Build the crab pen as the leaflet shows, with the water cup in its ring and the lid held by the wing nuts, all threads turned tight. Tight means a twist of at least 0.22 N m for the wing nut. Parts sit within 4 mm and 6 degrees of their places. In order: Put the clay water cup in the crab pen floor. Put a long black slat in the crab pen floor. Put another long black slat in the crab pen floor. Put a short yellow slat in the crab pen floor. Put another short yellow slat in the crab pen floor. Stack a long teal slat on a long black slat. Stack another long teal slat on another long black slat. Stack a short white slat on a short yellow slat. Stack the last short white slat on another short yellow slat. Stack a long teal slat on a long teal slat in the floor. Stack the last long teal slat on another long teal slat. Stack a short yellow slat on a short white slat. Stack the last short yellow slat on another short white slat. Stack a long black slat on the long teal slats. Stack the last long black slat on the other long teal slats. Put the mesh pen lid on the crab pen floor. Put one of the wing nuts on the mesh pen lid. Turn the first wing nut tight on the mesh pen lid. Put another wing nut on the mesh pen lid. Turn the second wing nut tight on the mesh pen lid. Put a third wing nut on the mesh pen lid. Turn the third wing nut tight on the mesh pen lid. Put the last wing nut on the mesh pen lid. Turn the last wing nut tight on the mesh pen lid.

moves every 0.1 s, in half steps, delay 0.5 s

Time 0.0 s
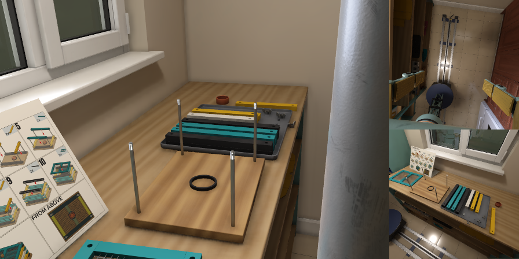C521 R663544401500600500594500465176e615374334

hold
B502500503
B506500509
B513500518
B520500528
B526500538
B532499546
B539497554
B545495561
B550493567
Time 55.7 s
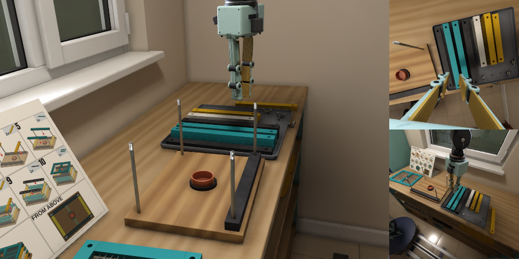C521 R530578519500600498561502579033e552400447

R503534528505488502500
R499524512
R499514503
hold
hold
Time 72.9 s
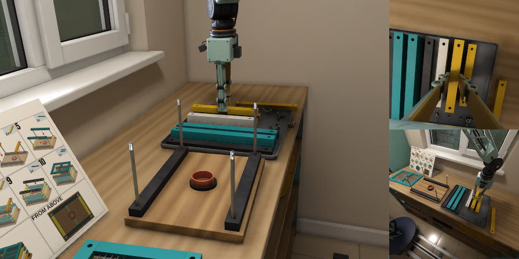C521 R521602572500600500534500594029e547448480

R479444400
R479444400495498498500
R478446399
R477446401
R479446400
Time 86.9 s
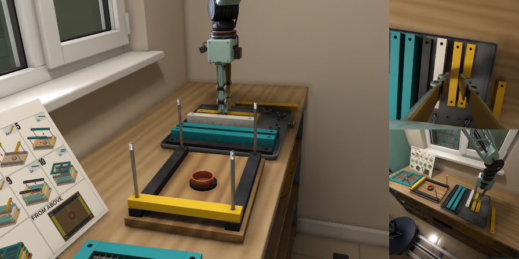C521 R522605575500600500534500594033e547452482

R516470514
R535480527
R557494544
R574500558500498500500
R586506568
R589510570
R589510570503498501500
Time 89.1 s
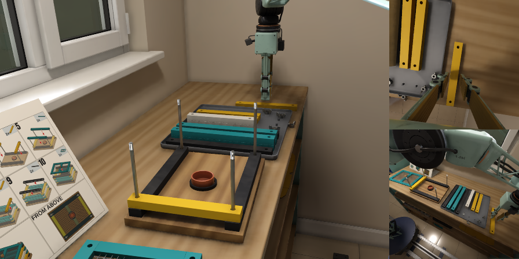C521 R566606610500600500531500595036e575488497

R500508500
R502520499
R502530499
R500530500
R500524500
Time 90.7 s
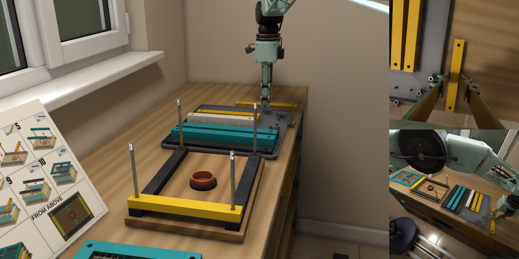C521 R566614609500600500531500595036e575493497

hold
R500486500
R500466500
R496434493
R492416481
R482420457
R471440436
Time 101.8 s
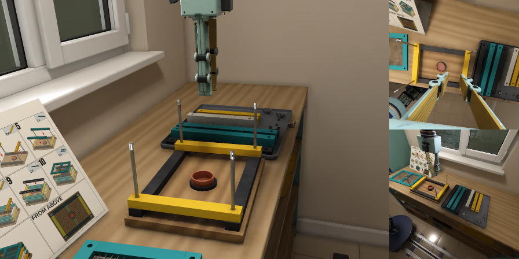C521 R505558473500600500529500596038e538382405

R536556585
R532568582502502499500
R532576578504504500500
R529580573
R529582568506502499500
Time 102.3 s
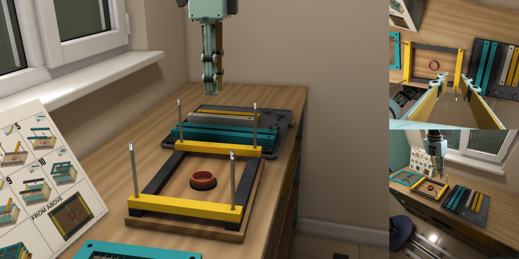C521 R510562485500600499530501595038e540387413

R528580566504502500500
R527578565504502500500
R522566554504502500500
R514554540
R509534520
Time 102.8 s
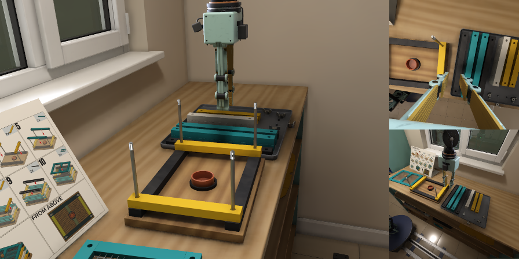C521 R518581506500600498532502595038e542404434

R504520507
R500508500
R499504498
hold
hold
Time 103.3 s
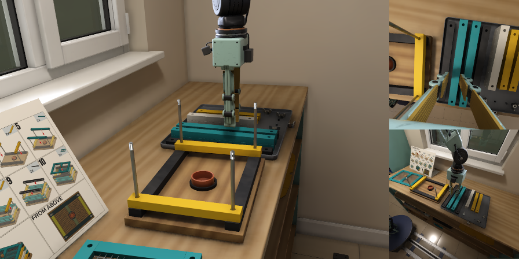C521 R524599520500600498534502594038e544422450

hold
hold
hold
R488504504500502500496
R476506510
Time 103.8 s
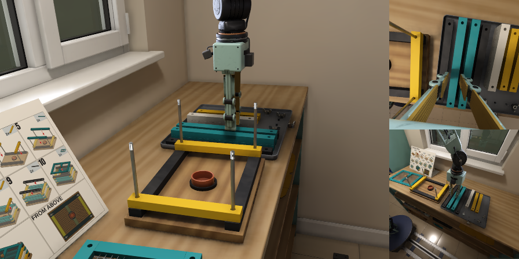C521 R524600520500600500533500594038e544422450

R457510518
R448514521502500499500
R457520518
R473526510
R491526505
R498524501
R502516499
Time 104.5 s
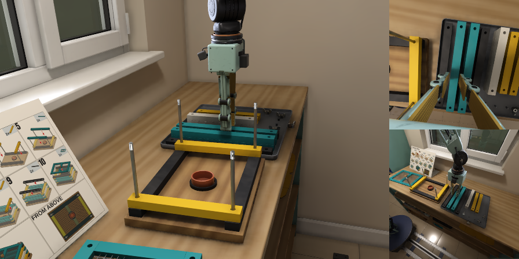C521 R519601522500600500534500594034e541425451

R502508499
hold
hold
R500500500500500500478
hold
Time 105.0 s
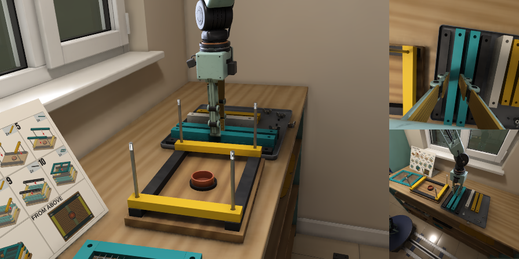C521 R513608524501600500534500594034e536432454

hold
hold
hold
hold
hold
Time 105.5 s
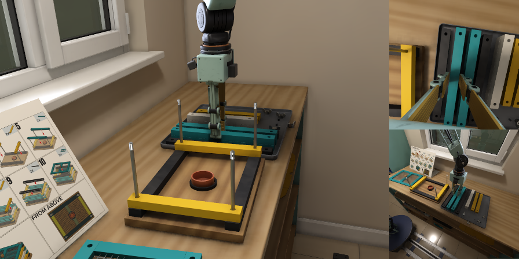C521 R513608524500600500534500594034e536431454

hold
R500486500
R500466500
R500436500500508500500
R500412500500516500500
R500398500497526499500
R500394500497534499500
R501398502497538499500
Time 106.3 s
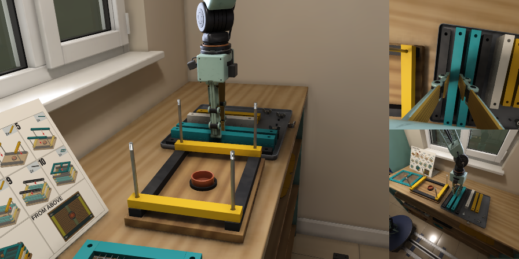C521 R513607524500600500534500594029e536431453

R502396499497538499500
R502404495498538501500
R501414486500536500500
R504432469500536500500
R507448449497536499500
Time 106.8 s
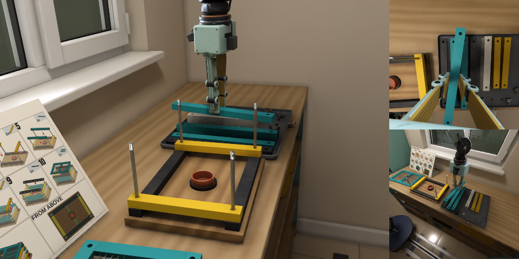C521 R513585524500600501551499586029e539417444

R512472428497536499500
R515488413497538499500
R516496401497538499500
R515498397496536500500
R515498397496536500500
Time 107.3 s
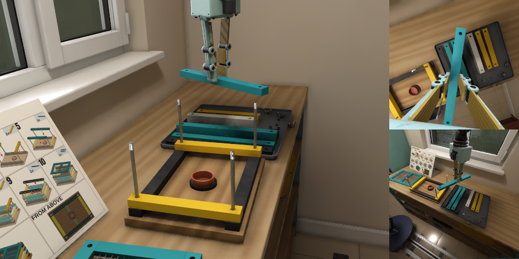C521 R513561521500600501577499564029e543402433

R517500396495538498500
R517500396495538498500
R518500398495538498500
R518498398496538500500
R515498397496536500500
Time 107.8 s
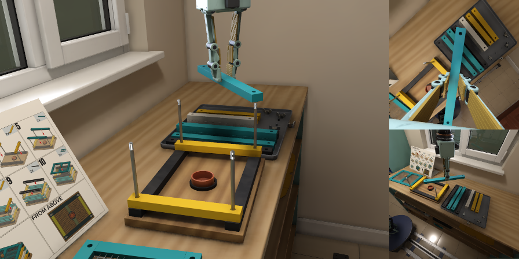C521 R517558495500600502595500530029e546387415

R515500399496534500500
R515502408495534498500
R513508425495528498500
R508518446496518500500
R504526473496510500500
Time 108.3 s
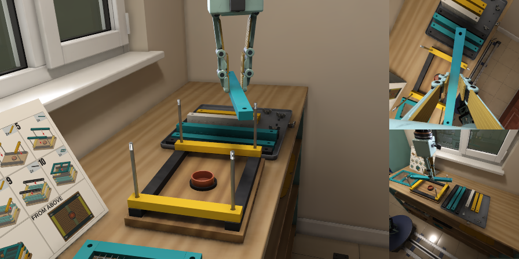C521 R522557468500600502600500495029e548376400

R502528492
R501522502
R500512500
R500504500
R500502500
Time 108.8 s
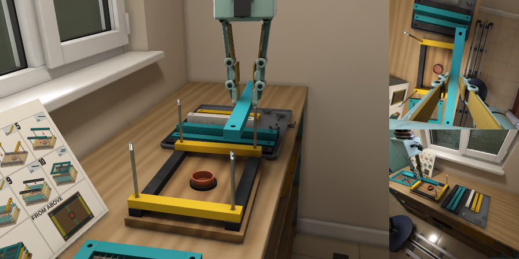C521 R525559449500600501596500472029e549373393

hold
hold
hold
hold
hold
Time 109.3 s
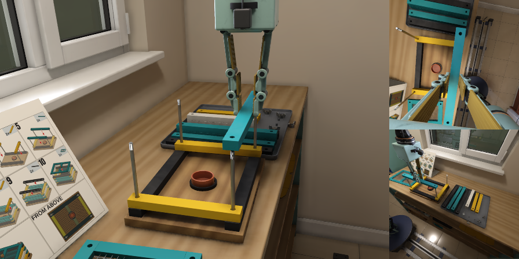C521 R525564447500600500595500470029e547375397

R500502500
R499506498
R499510498500498500500
R499510498
R500510500502500499500
R499512498503500496500
R496512497502500495500
R496510497502500495500
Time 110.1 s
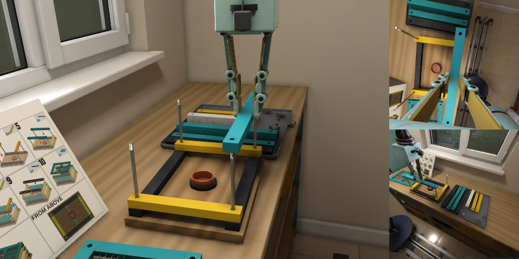C521 R525565447500600500595500470029e547376398

R499510498503500496500
R500510500
R502508499
R502508499
R501508502498500501500
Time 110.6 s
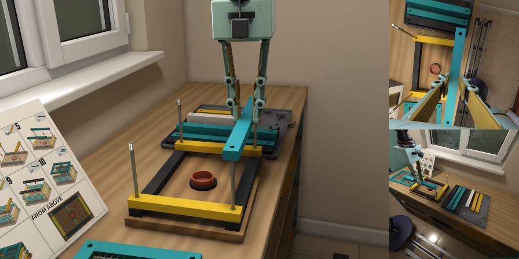C521 R525568447503600501596498471029e544377400

R501508502496500505500
R503506501497500506500
R503504501499500507500
hold
hold
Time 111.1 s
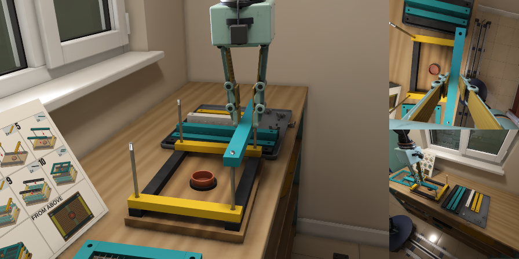C521 R525571447504600502596497471029e542378401

hold
R500510500
R500524500
R500548500
R500568500
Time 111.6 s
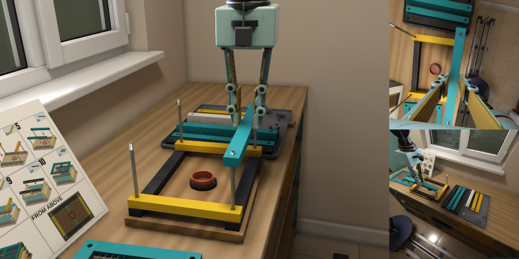C521 R525572447500600500596500471029e544379404

R500582500
R500582500
R500566500
R500546500
R501526497
R502514499
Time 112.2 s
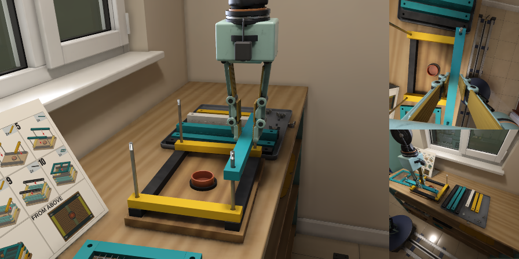C521 R525582447500600500596500471029e541386412

R500506500
R500502500500500500510
R500500500500500500509
hold
hold
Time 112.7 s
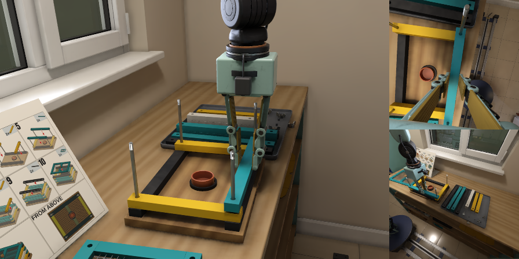C521 R525597447500600501596500471029e535397424

hold
hold
hold
hold
R500488500
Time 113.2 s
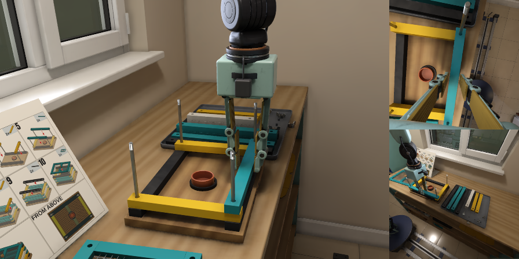C521 R525598447500600500596500471038e535398425

R499470503500498500500
R500444513500488500500
R501428527500478500500
R502418538499470498500
R501416545499464498500
R501418549500462500500
R501422554500462500500
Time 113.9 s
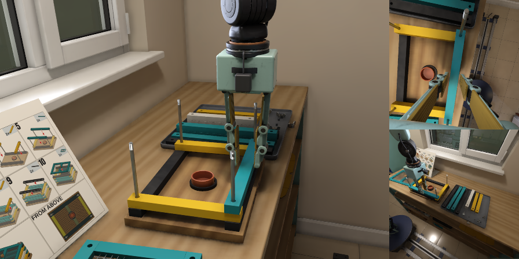C521 R525594448500600500596500472038e536396423

R503434562500464500500
R503448569499464498500
R502466580500462500500
R501482588500462500500
R504502593502462499500
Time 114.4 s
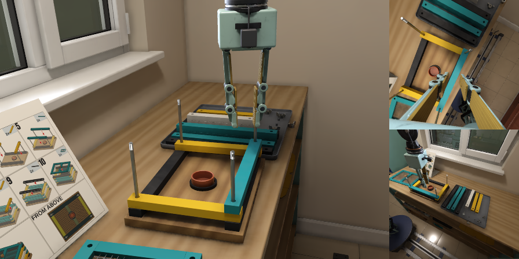C521 R526572458500600501600500502038e545383410

R504516593502464499500
R502530589503464501500
R502542585503462501500
R502552580504462500500
R503560578504464500500
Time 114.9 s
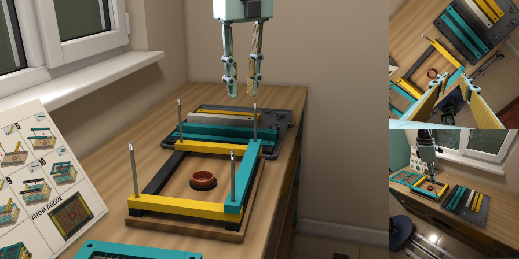C521 R526562478500600499594501535038e550382410

R504564577504464500500
R504566577505462502500
R502566576505462502500
R502566576505464502500
R501564574504464500500
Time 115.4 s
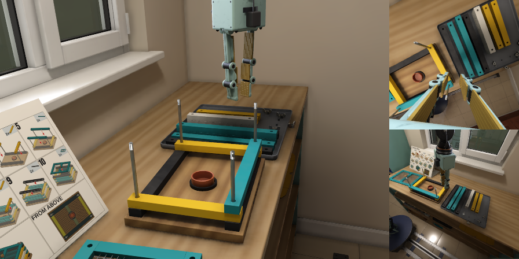C521 R527571500500600498576501565038e549395427

R503562569504466500500
R502552555505474502500
R503542539505482502500
R501528520507490501500
R499518507
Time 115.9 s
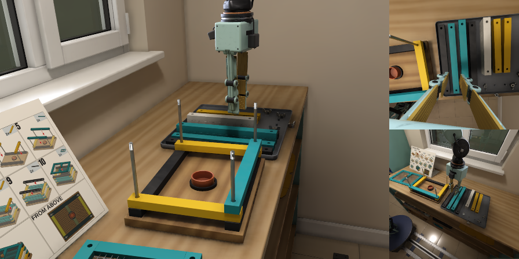C521 R528588520500600498550502586038e548414444

R498510501
R500504500502500499500
hold
hold
hold
